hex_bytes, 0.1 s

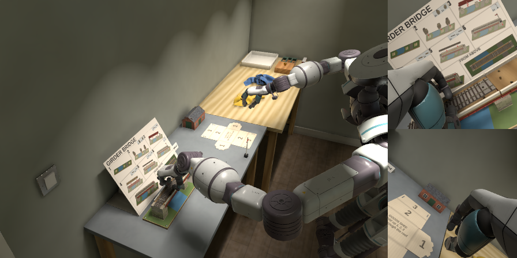R 323 916 1657, -25 94 23, -88 -32 35, 14, tips 21 41 153, 30 75 154, 5 75 154. L -129 999 1021, -2 100 2, 90 2 -43, 7, tips 24 -38 132, 27 -76 135, 9 -55 79. Camera 1939, -1 55 84, 100 2 0

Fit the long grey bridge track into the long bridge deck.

800800800800800800E1F8008008008008008008008008008018007EB800800800EA2800800800800800800800800800
